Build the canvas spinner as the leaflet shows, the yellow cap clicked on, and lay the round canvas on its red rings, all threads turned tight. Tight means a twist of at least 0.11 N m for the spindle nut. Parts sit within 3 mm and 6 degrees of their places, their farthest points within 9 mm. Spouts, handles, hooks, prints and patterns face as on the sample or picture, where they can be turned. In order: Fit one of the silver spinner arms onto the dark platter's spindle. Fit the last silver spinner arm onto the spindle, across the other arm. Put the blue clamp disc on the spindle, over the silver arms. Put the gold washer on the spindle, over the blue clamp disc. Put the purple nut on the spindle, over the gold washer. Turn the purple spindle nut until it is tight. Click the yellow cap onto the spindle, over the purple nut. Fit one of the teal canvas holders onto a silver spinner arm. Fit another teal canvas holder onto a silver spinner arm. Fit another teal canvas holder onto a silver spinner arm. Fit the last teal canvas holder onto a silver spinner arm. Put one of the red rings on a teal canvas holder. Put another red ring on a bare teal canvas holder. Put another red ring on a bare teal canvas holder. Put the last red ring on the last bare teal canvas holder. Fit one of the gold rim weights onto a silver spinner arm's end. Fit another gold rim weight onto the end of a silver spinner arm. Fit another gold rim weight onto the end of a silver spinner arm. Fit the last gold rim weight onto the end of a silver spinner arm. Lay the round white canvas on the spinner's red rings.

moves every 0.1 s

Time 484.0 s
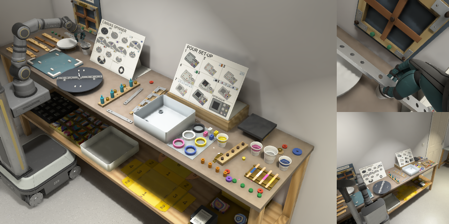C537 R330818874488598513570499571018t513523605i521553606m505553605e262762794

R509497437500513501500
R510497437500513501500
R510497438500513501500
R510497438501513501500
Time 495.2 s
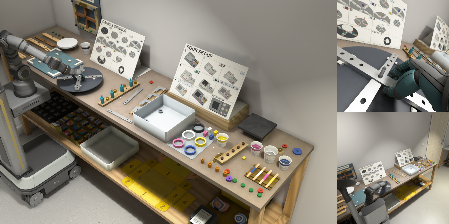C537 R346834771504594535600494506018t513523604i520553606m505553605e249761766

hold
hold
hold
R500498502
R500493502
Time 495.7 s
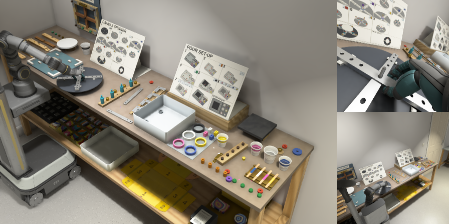C537 R346834771503594535600494506018t513523605i520553606m506553605e249761766

R501492501
hold
R501497501
hold
hold
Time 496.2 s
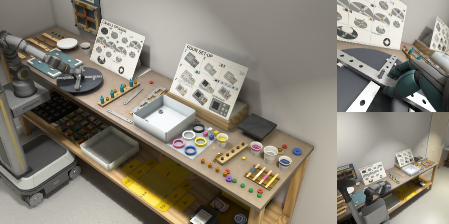C537 R346832771503594535600494506018t513523604i520553606m506553605e248762766

R501500501504501501500
R501501500508501501500
R501504501507501501500
R501506501
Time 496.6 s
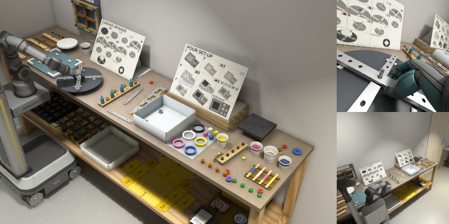C537 R346833771503591541600495505018t512523604i520553606m506554606e249762765

R501507501
R501508501
R501506501500500501500
hold
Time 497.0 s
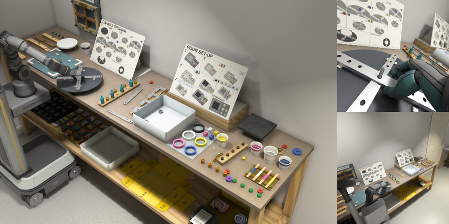C537 R346834771503591542600495505018t512523604i521553606m507553605e250762765

hold
hold
R500499501
R500493501
R501492501
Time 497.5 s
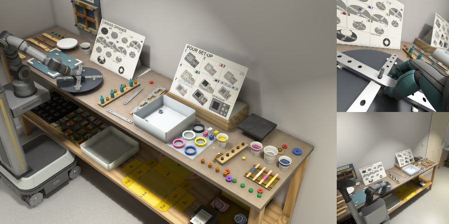C537 R346833771503591542600495505018t512523604i521553606m506554606e250762766

Rt506529488i497486495m498486494
R501497501
hold
hold
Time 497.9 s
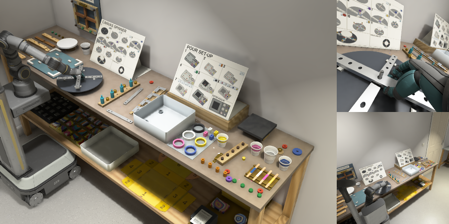C537 R346832771502591542600495505018t512523604i520553606m505554606e249762766

R501502501503502502500
R501504500505504504500
R501506500
R501508501502502502500m500490495e508499506
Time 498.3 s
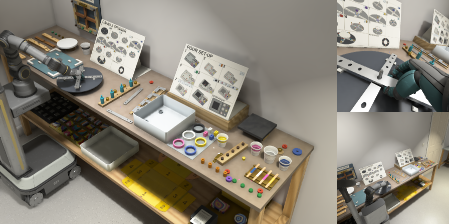C537 R346833771501589545600499501016t512523604i520553606m504551605e251761767

R501508501
R501508501
hold
Rm499493498
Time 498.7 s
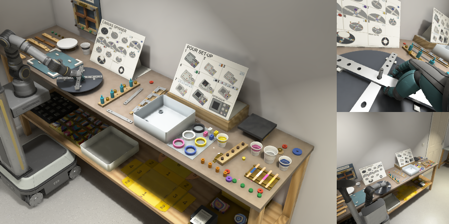C537 R346834771501589546600498501016t512523604i520553606m505550603e252761768

hold
hold
R500499501t504528489i498485494m500491496
R500492501
R500491501
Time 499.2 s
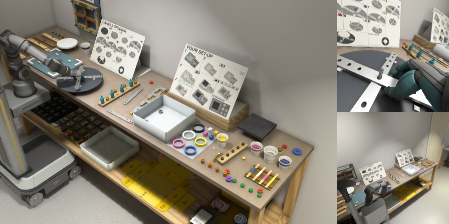C537 R346833771501589546600499501016t511523604i520553606m505550604e252761768

hold
hold
R501499500
hold
R501500500
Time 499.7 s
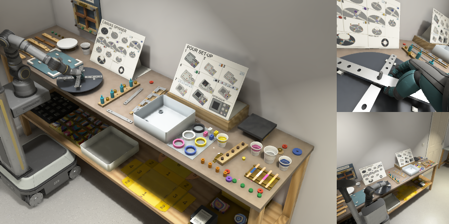C537 R346831771500589546600499501015t511524604i521554606m505549604e251761768

R501502500
R501504500
R501506500
R501507500t505527489i497483494
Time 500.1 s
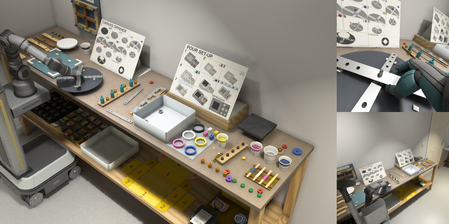C537 R346833771500589546600499501002t512531603i520549604m505542600e252761769

Ri497485495m500496499
R501501500t505517493i498488497m500498501
R501500500t504513496i499491498m500501502
R501500500t503508497i500494498
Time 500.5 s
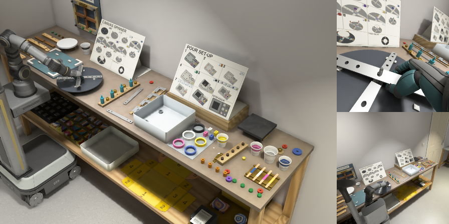C537 R346834771500589546600499501000t512532602i519548605m505541601e252761769

R501500501t500503499i499497499m500500499
Rt499500499i499500499
Rt499500499i499501499m500501499
Rt500499500i499501500m500502500
Rm500502500
Rt501498500i500502500m500503500
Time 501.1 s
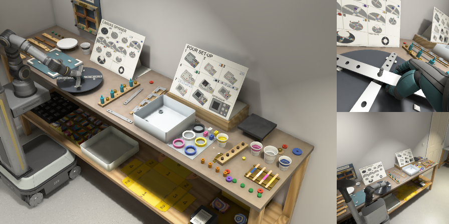C537 R346834771500589546600499501005t511529603i518550605m505542600e252761769

Rt501497500i500503500m500504501
hold
hold
Rt500498500i500502500m501503501
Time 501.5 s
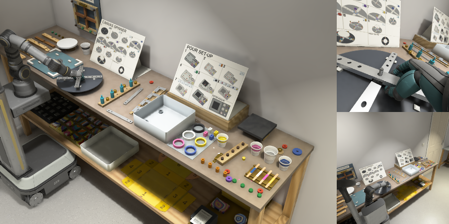C537 R346834771500589546600499501012t512525603i518553605m505546601e252761769

Rt501494500i501506500m501509502
Rt501492501m500511503
Rt501492501m500510503
Rt501492502i501504501m499511503
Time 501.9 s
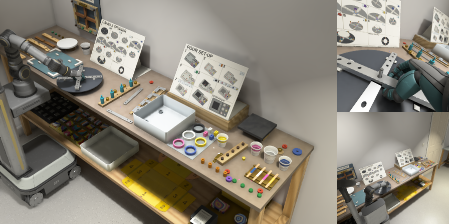C537 R346834771501589546600499501027t513518604i519559605m505555603e252761769

Rt501495501i501504501m500511503
Rt500500501m500511502
Rm500510502
Rt500503500
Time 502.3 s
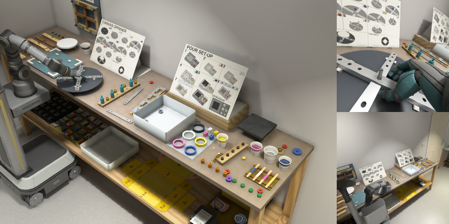C537 R346834771501589546600499501036t513514605i520562606m506563605e252761769

hold
hold
R501498501495499501500m499505502
R501495502490498501500m499504502
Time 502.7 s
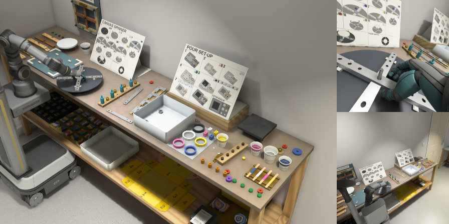C537 R346833771500590543600499502036t513516605i520562606m505567606e252761769

R501490502484498501500
R501487502481498500500m500496500
R504488502479498500500m501495499
R508493502479498500500m501495499
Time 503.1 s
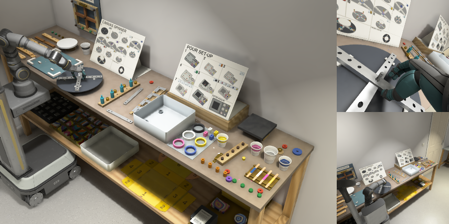C537 R347830771499598520600500504035t513516605i520562606m505565606e248761770

R510497502480498500500m500497499
R509499502483498500500
R506503502489498500500
R504507501494499500500
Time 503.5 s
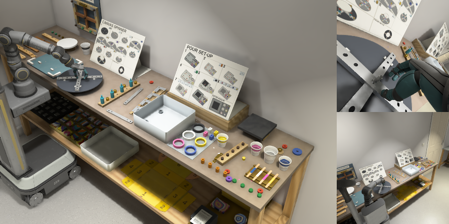C537 R349829771499600502600501506034t513516605i520562606m505563606e249760774

R502509500
R501510500
R500510500t499501500
hold
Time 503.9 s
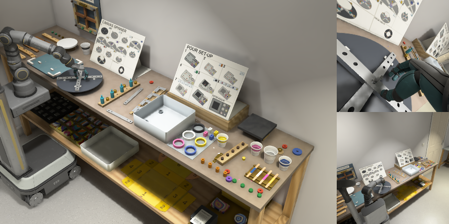C537 R350830771499600500600501507034t514516604i520562606m505563606e251760775

hold
R497508501499500503500t498500500m500501500
R493506502499499507500
R491508502499499508500
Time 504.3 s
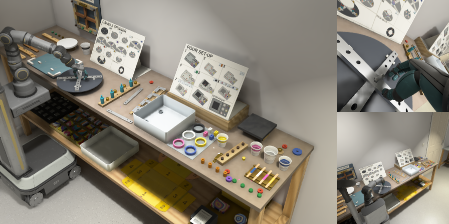C537 R348831771493600499600507507031t512520604i520562606m505563606e251760775

R492510502500500507500t499496501
R494514501500500504500t500495501
R497514500
R499510500t501500500
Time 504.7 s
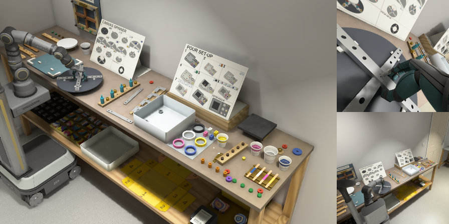C537 R346834771489599499599511507035t512515605i520562605m505563605e252760776

Rt501506500i500495500m500495500
hold
Rt500505500m500495500
Rt500500499i500495500m500495500
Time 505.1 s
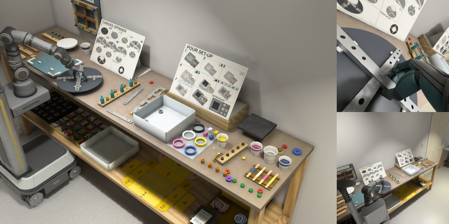C537 R347834771491600499599509507029t513518605i521561605m505558605e252760776

Rm500495500
Rm500495500
Ri499495500m500495500
Rt500500501i499495500m500495500
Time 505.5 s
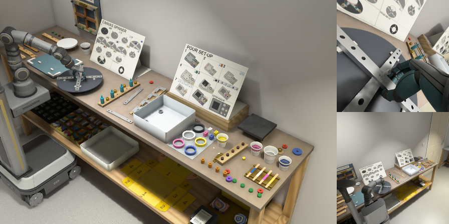C537 R347834771491600499599509507027t512516604i520560605m505551606e252760776

Rm500495500
Ri500494500m500500499
Rm500501499
hold
Ri499493500
hold
Ri499492499
Ri499491499
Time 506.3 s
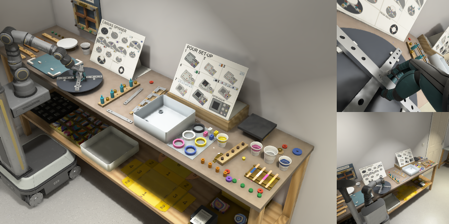C537 R347834771491600499599509507026t512516605i520557606m505552605e252760776

Ri500492499
Ri500494500
Rt500504499i500499500
Rt501512498i499496499m500496499
Rt502520495i498492497m500493497
Rt502525493i498489496m499490496
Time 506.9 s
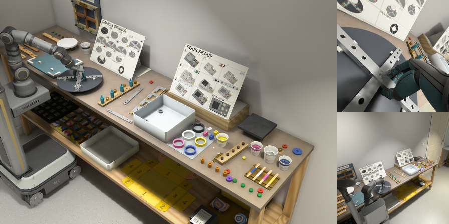C537 R347834771490600499599510507020t513518605i520551605m505551605e252760776

hold
hold
R496507500500500495500m500490496
R495506500501500489500
R495507500501500490500
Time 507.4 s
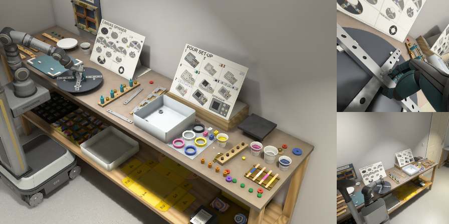C537 R346834771494600499600506507018t512520605i520551605m505551605e249760774

R497508500500500495500
R498509501
R499510501
hold
hold
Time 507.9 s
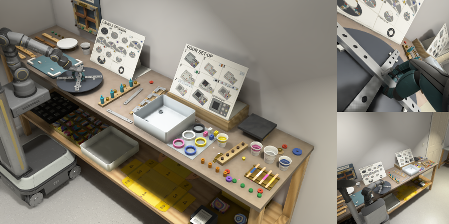C537 R346834771502600500600498507019t513521604i521552606m506553606e247760773

Rt502517495i499490497m500491496
Rt500506499i500497499m500497499
Rt500499500i500501500m500501500
Rt500499500i500502500
Rt500498500i500502500m500502500
Rt500497500i500503500m500503500
Rt500493500i500508500m500508500
Rt500493501i500510500m500509500
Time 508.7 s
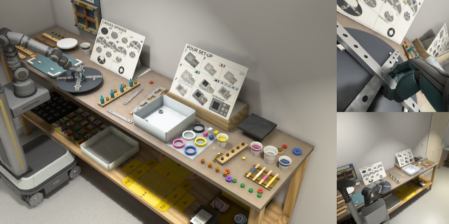C537 R346835771502600500600498507024t512519603i520556604m505557605e247760773

Rt501492502i499511501m500509501
Rt501492502
Rt501492502i500506501m500504501
Rt501500501i500501500m500501500
Rt501508499i500496499m500496499
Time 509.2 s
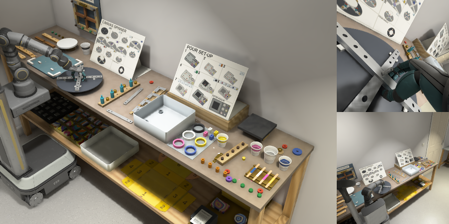C537 R346834771501600500600499507034t512517604i520564605m505564605e247760773

R500509501t502516497i500491498m500492498
R500508501500500501500t503524494i499487498m500488497
R502506501500500504500t503522495i499491499m500492498
R503504501500500507500t501493502i501505502m500505502
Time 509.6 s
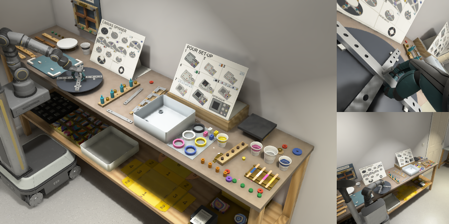C537 R345835771500600500600500507020t512524603i519556604m505556603e247760773

R503503501t501492502i501507502m500506502
Rt501501500i501503501m500501501
Rt501516496i500497500m500495499
Rt502527491i499492498m499489497
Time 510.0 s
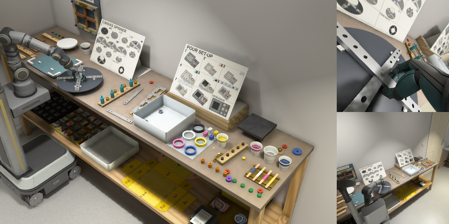C537 R346834771495600500600505507022t513522604i519555604m505557604e249760774

Rt502527490i499490497m499489496
Rt503527490i499488497m500490497
Rm500490496
Ri499489497
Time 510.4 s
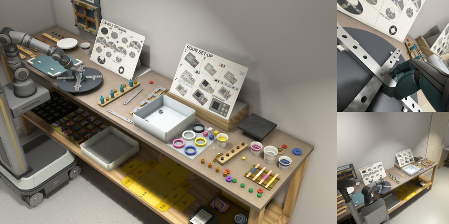C537 R346834771495600500600505507018t513523604i520554604m505554604e249760774

Rt503527489
R500504501500499502500
hold
hold
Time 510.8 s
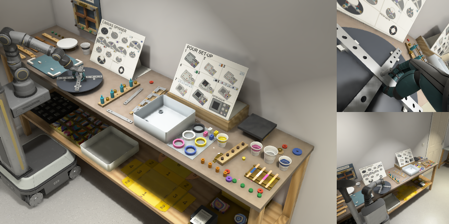C537 R346834771495600500600505507018t513523604i520554604m505554604e249760774

hold
R500503501501500497500
R499502501504500494500
R498501500506500491500
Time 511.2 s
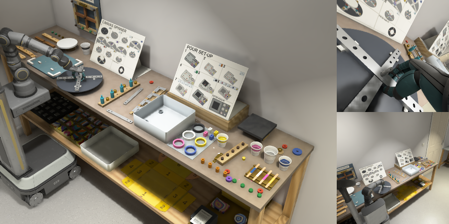C537 R346834771500600503600500507018t513524604i520555605m505555604e248760773

R498500500506500491500
hold
R500500501502500497500
hold
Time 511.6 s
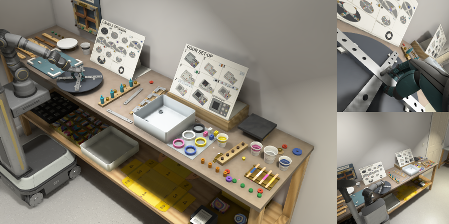C537 R345834771506600507599493507018t513524604i520555605m505555604e244761770

hold
hold
R501501501498501501500t504532485i498483494m499485494
R502501501496501503500t504533484i497483493m499485493
R502502502495501504500t505535482i497480492m499482492
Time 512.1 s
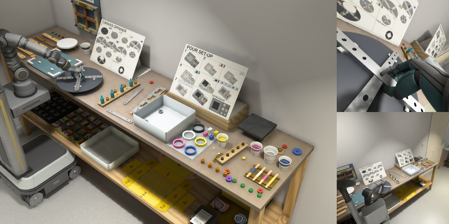C537 R345834771505600505600494507018t513525604i520555605m505555604e245761771

R502502501495501503500
R502502501496500502500
R501502501498500501500t503528489i498486495m500487495
Rt501510498i499495499m501495499
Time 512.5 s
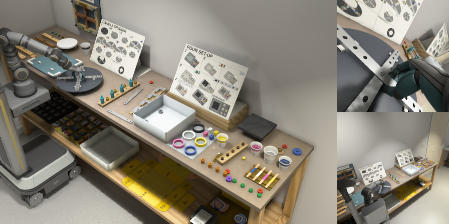C537 R346834771502600500600498507018t513524604i520554605m504555604e246760773

Rt499500500i499500500m501500500
Rt500499500i500501500m500501500
Rt500499499i500501499m499501499
R501502500t500498500i500502500m499502499
Rt500497500i500502500m500502499
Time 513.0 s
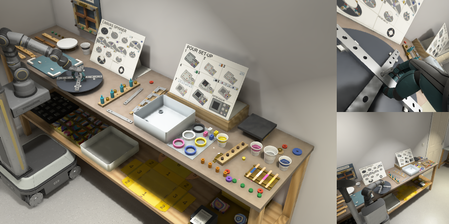C537 R346834771502600500600498506022t513522604i519557605m504557604e246760773

Rt500493500i500505500m500505500
Rt500493501i500503501m501503501
Rt500493501i500502500m501502501
Rt500494501
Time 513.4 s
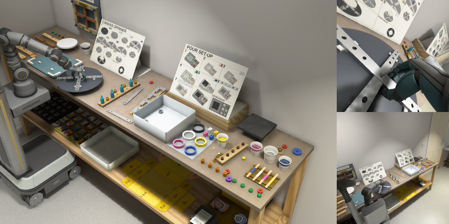C537 R346834771502600500600498506031t513517604i519561605m505561605e246760773

Rt500494501
hold
Ri501501500
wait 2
R500489501
R500476501
R500461500t499500500
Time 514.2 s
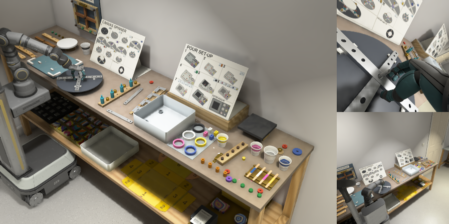C537 R346831771502600500600498506035t513513605i520562605m505561605e245761773

R500457500t500503499
R500462500
R501472501t500503500
R501484501
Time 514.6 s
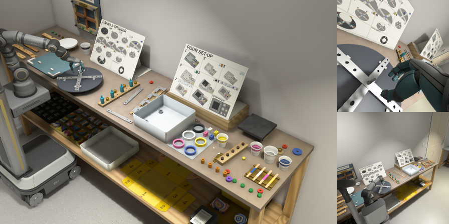C537 R346817771502600500600498506033t513516604i520562605m505561605e241761772

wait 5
R501501500
hold
hold
hold
